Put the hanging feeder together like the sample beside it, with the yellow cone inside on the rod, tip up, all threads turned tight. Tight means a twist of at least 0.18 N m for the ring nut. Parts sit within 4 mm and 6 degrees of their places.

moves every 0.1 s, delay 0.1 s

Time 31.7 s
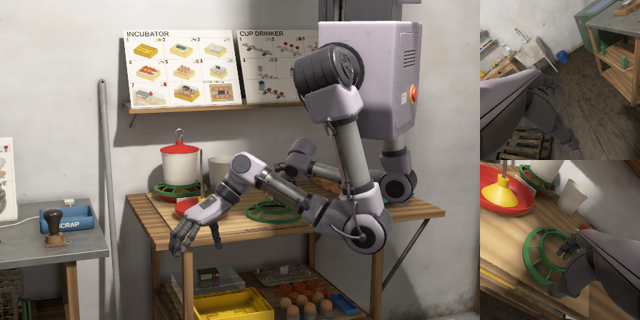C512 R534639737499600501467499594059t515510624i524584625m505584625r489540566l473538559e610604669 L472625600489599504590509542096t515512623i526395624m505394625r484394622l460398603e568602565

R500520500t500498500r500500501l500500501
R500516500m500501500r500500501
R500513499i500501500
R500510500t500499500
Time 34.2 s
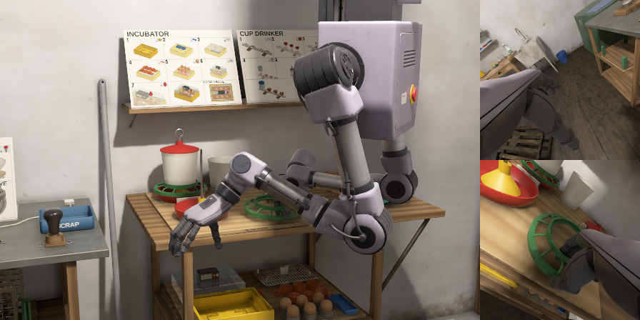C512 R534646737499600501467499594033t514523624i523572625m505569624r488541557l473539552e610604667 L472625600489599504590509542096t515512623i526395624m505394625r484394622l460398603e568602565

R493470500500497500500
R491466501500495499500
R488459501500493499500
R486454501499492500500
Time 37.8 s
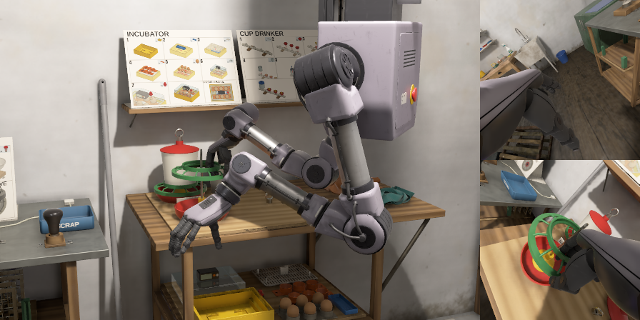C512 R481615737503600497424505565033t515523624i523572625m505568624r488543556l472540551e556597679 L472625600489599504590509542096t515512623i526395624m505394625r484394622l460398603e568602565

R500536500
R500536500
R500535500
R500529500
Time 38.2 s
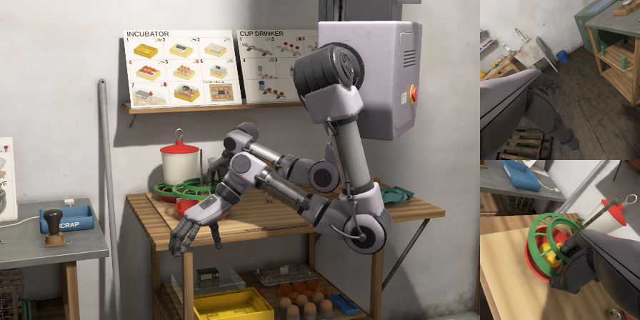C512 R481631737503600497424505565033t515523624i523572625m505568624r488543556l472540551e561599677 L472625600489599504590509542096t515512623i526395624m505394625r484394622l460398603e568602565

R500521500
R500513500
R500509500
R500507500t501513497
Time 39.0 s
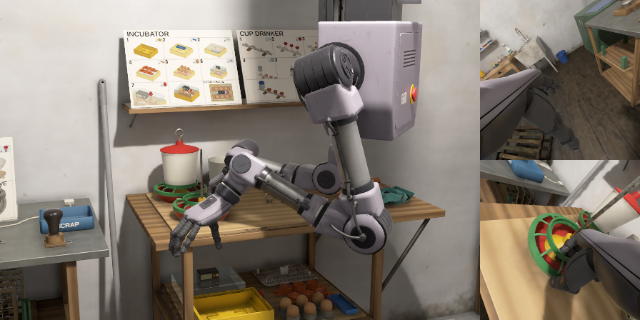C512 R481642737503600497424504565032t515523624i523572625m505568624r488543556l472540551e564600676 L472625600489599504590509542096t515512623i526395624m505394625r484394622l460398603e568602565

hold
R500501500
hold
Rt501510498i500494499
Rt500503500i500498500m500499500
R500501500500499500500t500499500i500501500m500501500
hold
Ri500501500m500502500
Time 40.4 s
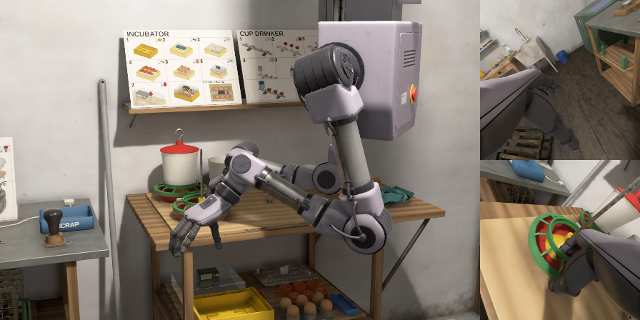C512 R481643737503600497424504565050t515514624i524581625m505578624r488542559l472539553e564600676 L472625600489599504590509542096t515512623i526395624m505394625r484394622l460398603e568602565

R499491500t500498500i500500501r500499504l500499504
R500483502r500499504l500499503
R502475509501500501500i500499500l500499502
R504472520502500502500
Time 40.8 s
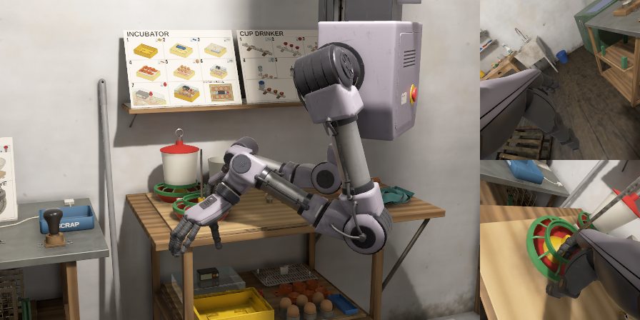C512 R481639738503600497424504565060t515509624i524585626m505584625r489541565l473538558e563600677 L472625600489599504590509542096t515512623i526395624m505394625r484394622l460398603e568602565

R508476534503500503500
R510483545504500504500
R512486550505500505500
R512487549505500506500
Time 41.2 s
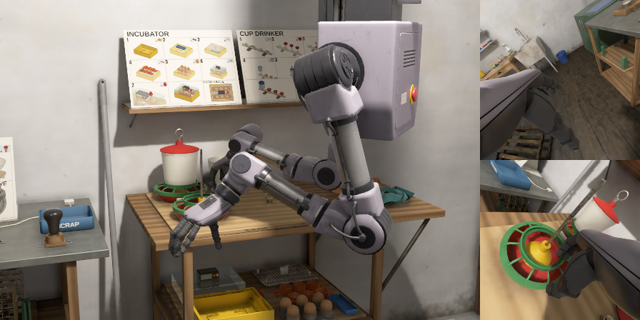C512 R483629751499600502424498565060t515509624i524584625m505584625r489541566l473537559e566599688 L472625600489599505590509542096t515512623i526395624m505394625r484394622l460398603e568602564

R512487550505500506500
R512487551505500506500
R512487550505500505500
R512487550505500505500
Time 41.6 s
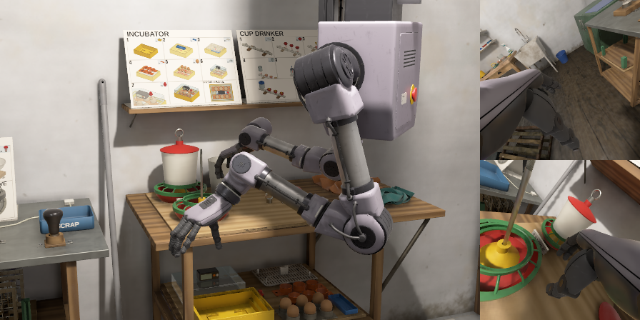C512 R488623776490599509425486564060t515509624i524584625m505584625r489541566l473537559e574593707 L472625600489599505590508542096t515512623i526395624m505394625r484394622l460398603e568602564

R511487548505500506500
R512487550505500506500
R513487550505500506500
R512487549505500505500
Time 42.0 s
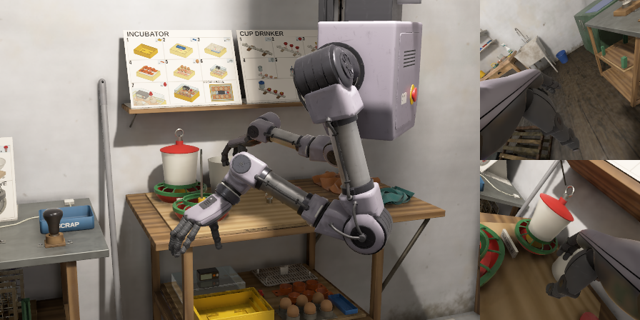C512 R492618794483597515426477563060t515509624i524584625m505584625r489541566l473537559e577587717 L472625600489599505590508542096t515512623i526395624m505394625r484394622l460398603e568602564

R511488545505500505500
R509490538504500504500
R506493527503501503500
R503496517502501502500
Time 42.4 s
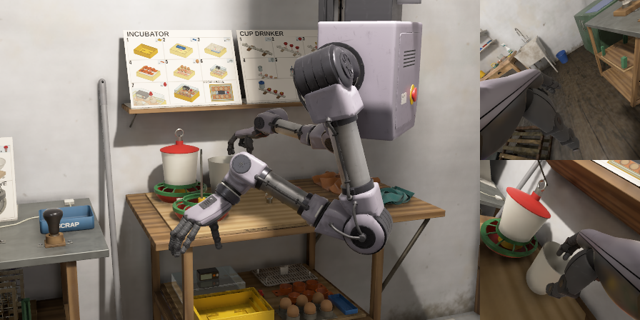C512 R497613814476595521428468561060t515509624i524584625m505584625r489541566l473537559e577579726 L472625600488599505590509542096t515512623i526395624m505394625r484394622l460398603e568602565

R502499507
hold
R500500500
hold
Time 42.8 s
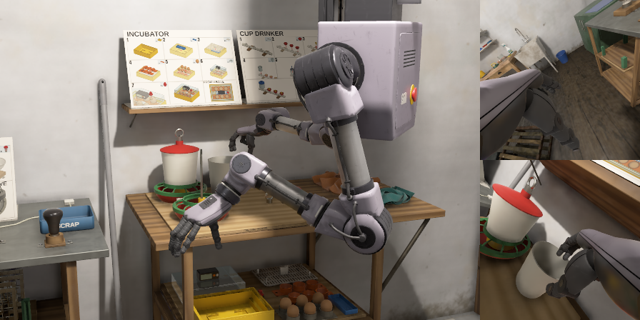C512 R498612819474594522429466561060t515509624i524584625m505584625r489541566l473537559e575577728 L472625600489599505590509542096t515512623i526395624m505394625r484394622l460398603e568602565

R499501500t500502500i500498500m500498500
R499506500t500506500i499495500m500495500
R499512501t500509500i499491500m500492500
R498517502t500511500i499490500m500490500
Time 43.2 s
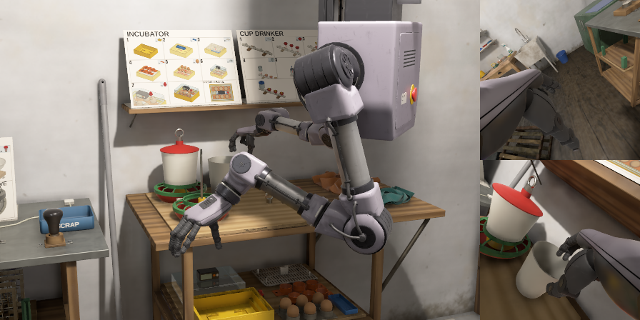C512 R497613819474594523429466561056t515511624i524582625m505582625r489541566l473537559e575577728 L472625600489599504590509542096t515512623i526395624m505394625r484394622l460398603e568602565

R497519502t500511500i499489500m500489500
R497517502t500502500i500499500m500499500
R499514501t500509498i500495499m500496499r500500498l500500498
R500511501t499500500i500498500m500498500r500499500l500500501
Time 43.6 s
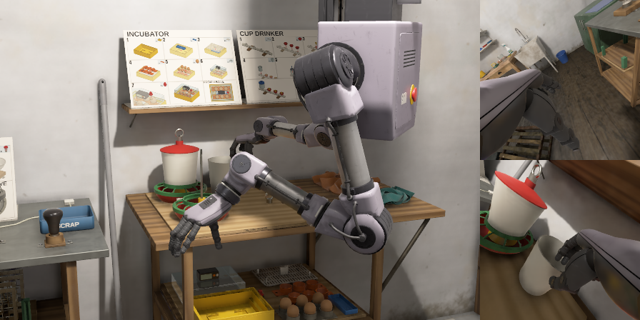C512 R496620820474594522429466561033t515523624i523571625m505571625r489541566l473537559e571576727 L472625600488599504590509542096t515512623i526395624m505394625r484394622l460398603e568602565

R500510500t500499500i500500501m500499500l500500501
Rt501507499i500497500m500496499r500500499l500500499
R500502500t500500501i500499500m500499500r500500501l500501500
Rt500503500i500496499m500498500r500500501l500501500
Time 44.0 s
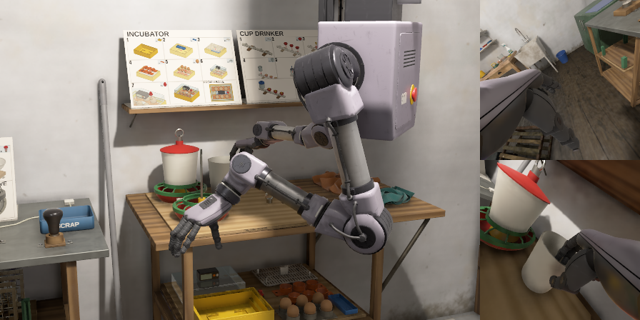C512 R496624820474594523429466561030t515525624i522570626m505569625r489540565l473537559e569576727 L472625600488599504590509542096t515512623i526395624m505394625r484394622l460398603e568602565

Rt500497501i500501500m500501501l500500501
Rt500501500i500499500m500500501
Rt500504500i500496500m500496500
Rt500505500m500495500
Rt500504500i500496500m500495500
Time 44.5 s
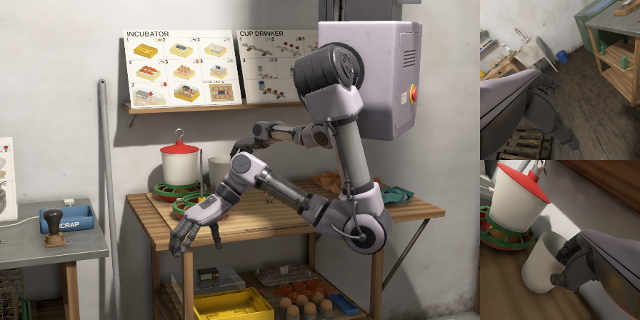C512 R496624820474594523429466561022t515529624i522565625m505566625r489540566l473538560e569576727 L472625600489599504590509542096t515512623i526395624m505394625r484394622l460398603e568602565

Rt500504500i500496500m500495500
Rt500504500i500496500m500495500
Rt500504500i500496500m500495500
Rt500504500i500496500m500495500
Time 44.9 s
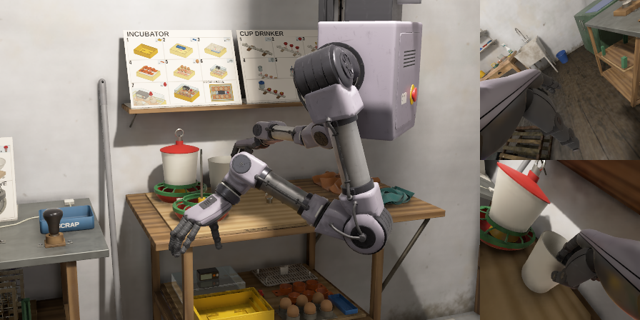C512 R496624820474594523429466561010t515534624i522560625m505559625r489540566l473538560e569576727 L472625600489599504590509542096t515512623i526395624m505394625r484394622l460398603e568602565

Rt500504500i500496500m500495500
Rt500504500i500496500m500495500
Rt500504500i500495500m500494500
Rt500505500i500495500m500500499
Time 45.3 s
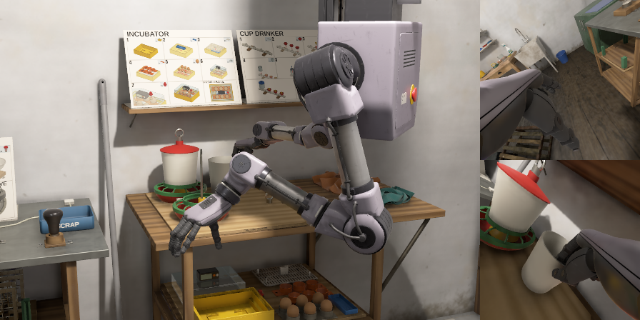C512 R496624820474594523429466561002t515538625i521555625m505555626r489540566l473538560e569576727 L472625600489599504590509542096t515512623i526395624m505394625r484394622l460398603e568602565

Rt500504498i500499499m500497498
Rt501513495i500495497m500493496r500501498l500500498
Rt502520491i499491495m500489494r500500497
Rt503522491i499490496m500488494r500500497l500500497
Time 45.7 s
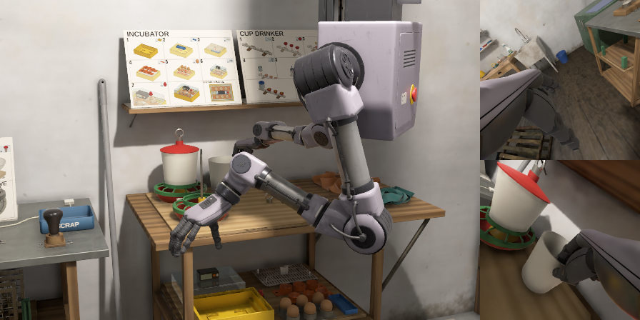C512 R496624820474594523429466561000t515540624i521554625m505554625r489540565l473538558e569576727 L472625600489599504590509542096t515512623i526395624m505394625r484394622l460398603e568602565

Rt503521491i499490496r500500497
Rr500500497l500500498
Rr500500497l500500498
Ri499489496r500500497l500500498
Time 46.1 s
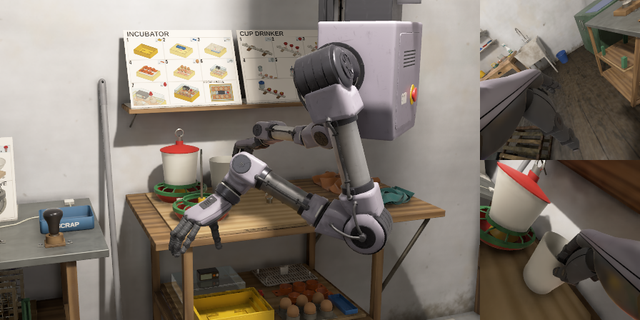C512 R496624820474594523429466561000t515541624i521554625m505553625r489540560l473538555e569576727 L472625600489599504590509542096t515512623i526395624m505394625r484394622l460398603e568602565

hold
R500498500m500490495r500501497l500501498
R500493500
R501487500
R502481497500499500500i499489495r500501499l500501498
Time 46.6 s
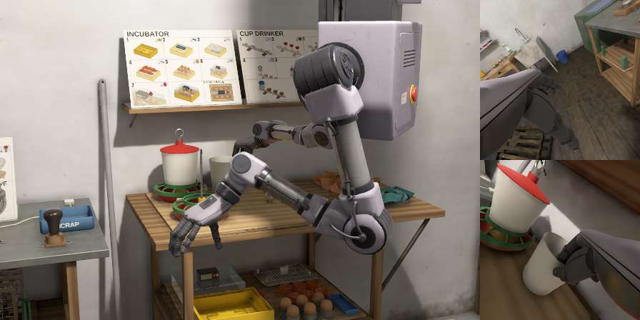C512 R496623820474594523429466561000t515541624i521554625m505553625r488541557l473539553e569576727 L472625600489599504590509542096t515512623i526395624m505394625r484394622l460398603e568602565

R503476492
R505473486500498501500
R507470480500498501500
R509466474500497501500
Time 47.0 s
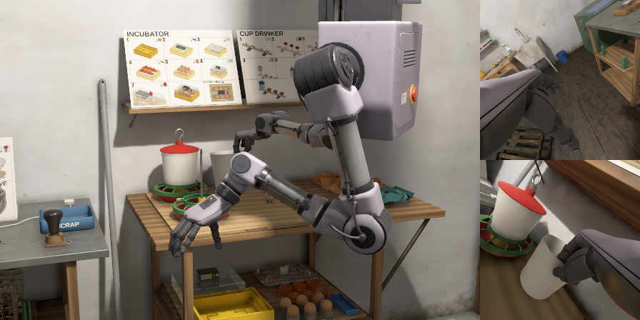C512 R498613816474594522428466560000t515541624i521555625m505553625r488542556l472539551e577578727 L472625600489599505590509542096t515512623i526395624m505394625r484394622l460398603e568602565

R510462470500497501500
R511459468500497501500
R511459468500496500500
R510460468500496500500
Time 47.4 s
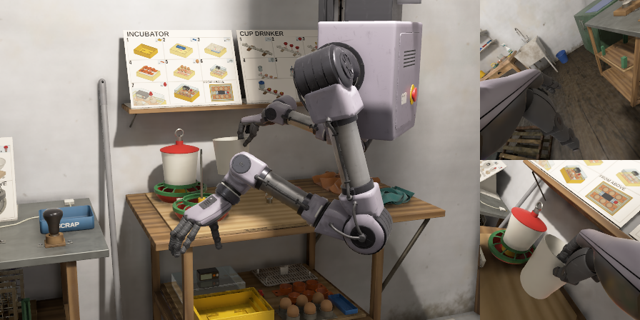C512 R502597804472593522426464557000t515541624i521555625m505553625r488542556l472539551e594579728 L472625600489599505590508542096t515512623i526395624m505394625r484394622l460398603e568602564

R508460467500496501500
R504461465499496501500
R499462464499496500500
R493464463500497500500
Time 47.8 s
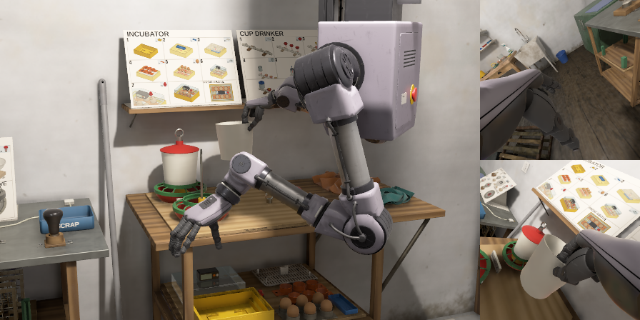C512 R505578787471593521423464553000t515541624i521555625m505553625r488542556l472539551e609570733 L472625600489599505590508542096t515512623i526395624m505394625r484394622l460398603e568602565

R488466462500497501500
R483469461500496501500
R479472462500496500500
R475472461500496500500
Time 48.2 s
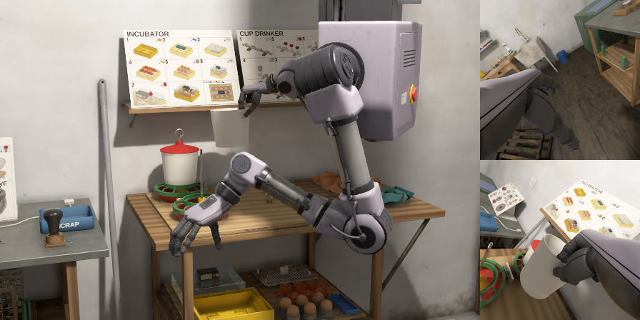C512 R501566773469593520421463550000t515541624i521555625m505553625r488542556l472539551e603573732 L472625600489599504590509542096t515512623i526395624m505394625r484394622l460398603e568602565

R472473460500497501500
R472474460500497501500
R473477461500496500500t502519492i499488495r500501499l500501500
R474486462500496500500
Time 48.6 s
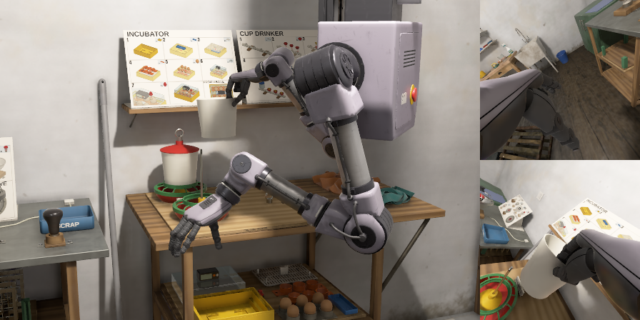C512 R491555756467593519420462546000t515541624i521555625m505553625r488542556l472539551e572584719 L472625600488599504590509542096t515512623i526395624m505394625r484394622l460398603e568602565

R476499465500496500500
R483514477501496500500
R492523490
R499521498500499500500
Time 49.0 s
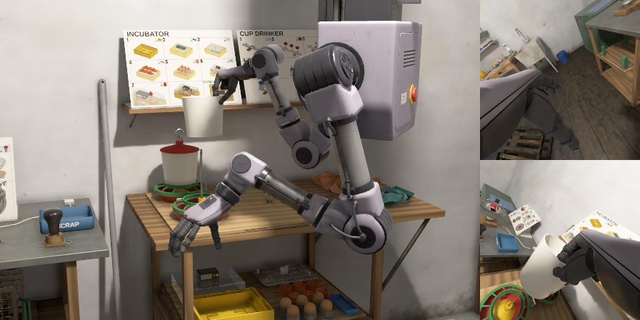C512 R481555742466592517417462540000t515541624i521555625m505553625r488543555l472540551e553589699 L472625600488599504590509542096t515512623i526395624m505394625r484394622l460398603e568602565

R500515499
R500507500500499500500
hold
hold
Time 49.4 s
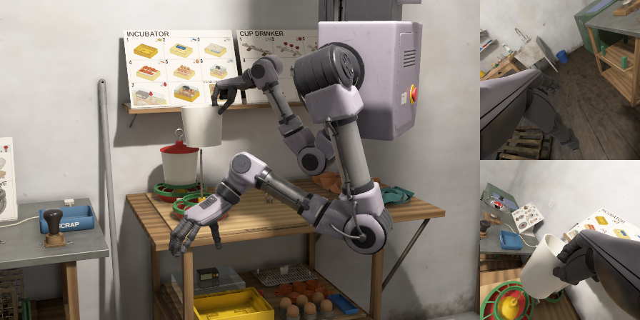C512 R481561742466593517416462540000t515541624i521555625m505553625r488543555l472540551e556591698 L472625600489599504590509542096t515512623i526395624m505394625r484394622l460398603e568602565

hold
R499507499502500502500
R498515497503500504500
R499521496504500504500
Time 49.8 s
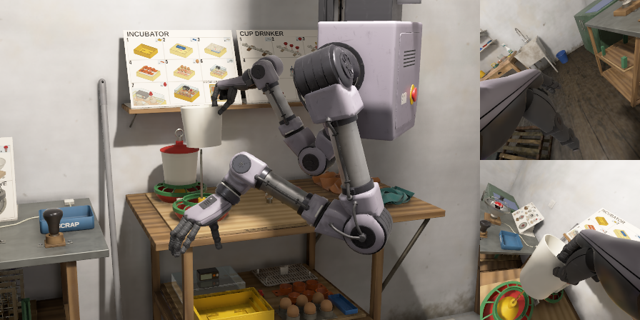C512 R480562742465592518417461539000t515541624i521555625m505553625r488543555l472540551e556592697 L472625600488599505590509542096t515512623i526395624m505394625r484394622l460398603e568602565

R499524496504500504500
R499530498
R499535499
R500538500
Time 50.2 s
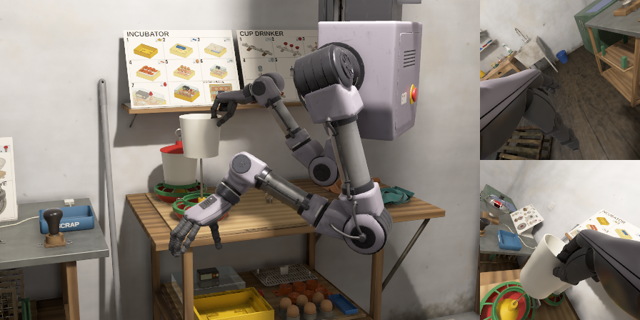C512 R480572740461589522419455537000t515541624i521555625m505553625r488543555l472540551e564598689 L472625600489599504590509542096t515512623i526395624m505394625r484394622l460398603e568602565

R500540500
R500540500
R500539500
R500538500
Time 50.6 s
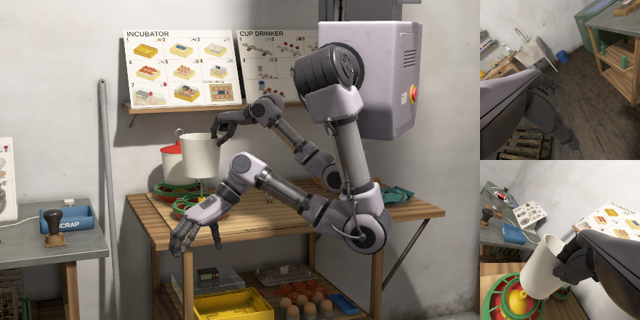C512 R480589741461589522419455537000t515541624i521555625m505553625r488543555l472540551e573602683 L472625600489599504590509542096t515512623i526395624m505394625r484394622l460398603e568602565

R500535499
R500527499
R500516500
R500507501
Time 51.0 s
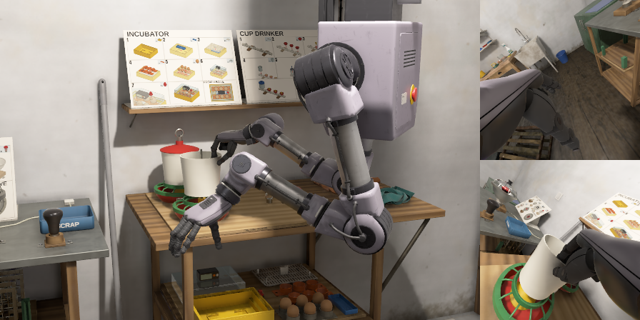C512 R480604740461589522419455537000t515541624i521555625m505553625r488543555l472540551e579604679 L472625600489599504590509542096t515512623i526395624m505394625r484394622l460398603e568602565

Ri499487494
R500500500
hold
hold
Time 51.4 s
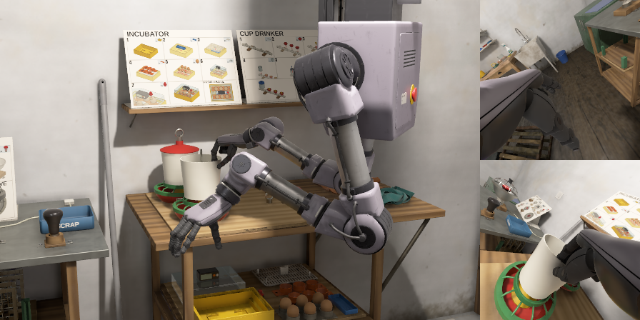C512 R480606740461589522419455537000t515541624i521554625m505553625r488543555l472540551e580604679 L472625600489599504590509542096t515512623i526395624m505394625r484394622l460398603e568602565

R498500502500500499500
R496501503499500497500
R497503502
R499506500
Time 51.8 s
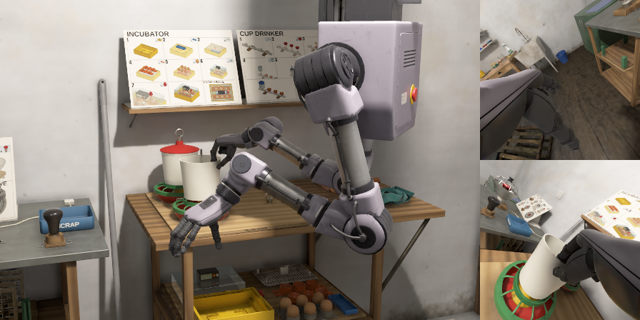C512 R479606741462590521418457537000t515541624i521554625m505553625r488543555l472540551e578604679 L472625600489599504590509542096t515512623i526395624m505394625r484394622l460398603e568602565

R502508499
R502507499501500502500
R502506500501500503500
R502506499501500503500
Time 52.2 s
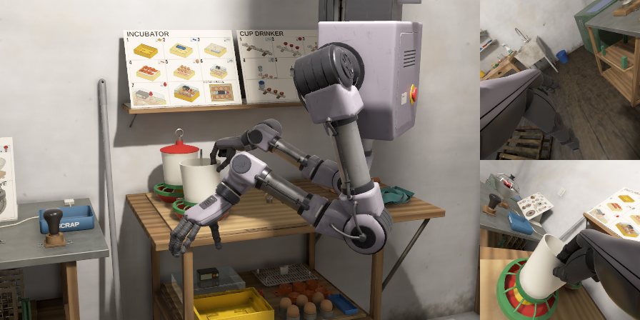C512 R479609741462590522418456537000t515541624i521554625m505553625r488543555l472540551e580604678 L472625600489599504590509542096t515512623i526395624m505394625r484394622l460398603e568602565

hold
hold
hold
Rt502514494i499490496m500492496
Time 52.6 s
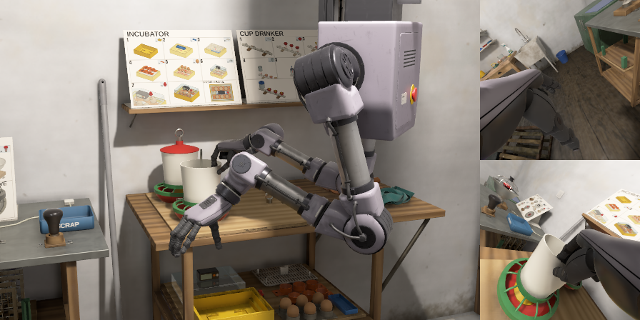C512 R479610741460589522419455537000t515541624i521554625m505553625r488543555l472540551e581604678 L472625600489599504590509542096t515512623i526395624m505394625r484394622l460398603e568602565

R500500500t501505499i500497499m500497499
Rt500499500i500501500m500501500
R500500500500499500500
Ri500501500
R500499501500500500500t500499500m500501500
R500492500500501500500t500497500i500503500m500503500
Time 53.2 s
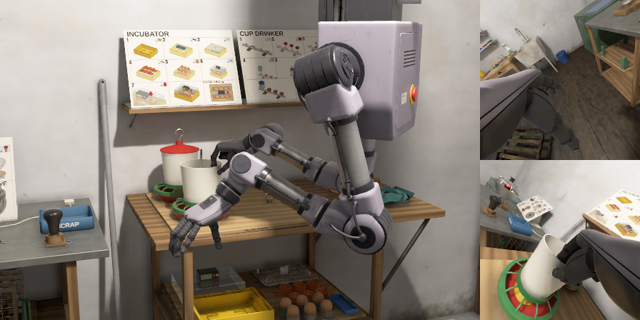C512 R479610741460589522419455536002t515539624i521557625m505555626r488543555l472540551e581604678 L472625600489599504590509542096t515512623i526395624m505394625r484394622l460398603e568602565

R501483502t500492500i501507500m500509500r500499503l500499502
R505475511498504499500t500489500i501510500m500511500r500497506l500499504
R510473522496507498500t500488500i501511500m500511500r500497507l500499504
R516475533494510498500t500489500i501511500m500510499r500499506l500499505
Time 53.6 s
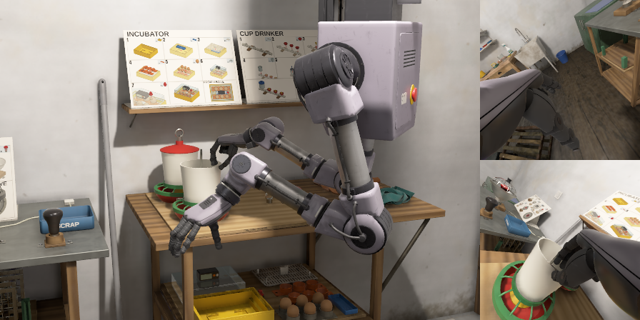C512 R481603744462590522420456541020t515530624i522565625m505565626r489541560l472539554e580603685 L472625600489599504590509542096t515512623i526395624m505394625r484394622l460398603e568602565

R520481541493512497500t500489500i501511500m500510499r500500505
R522487546493512497500t500490500i501510500m500510500l500499503
R523495547493512497500i501506500l500499502
R523506547491514498500i500502500
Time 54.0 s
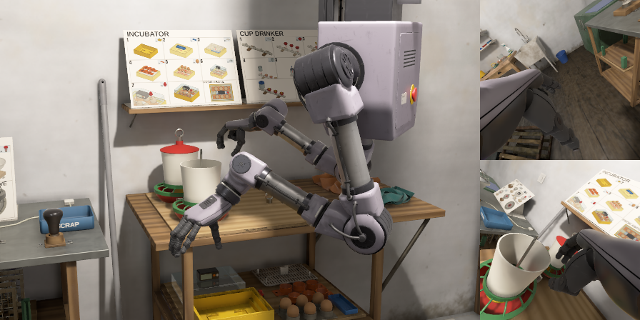C512 R490596762469593518427464558046t515517624i523578625m505577625r489540566l473538558e586596705 L472625600489599505590508542096t515512623i526395624m505394625r484394622l460398603e568602564

R523515547490516500500
R521521543490515501500
R521526542491514501500
R521527542492513501500
